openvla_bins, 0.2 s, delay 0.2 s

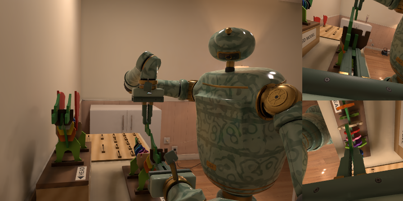R -16 76 824, -3 99 13, -97 0 -24, 6. L 28 192 647, -24 -14 96, 97 1 24, 6. Base. Camera 428, 4 -99 -12

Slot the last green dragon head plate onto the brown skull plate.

141 131 93 128 128 128 0 128 128 128 128 128 128 0 128 128 128
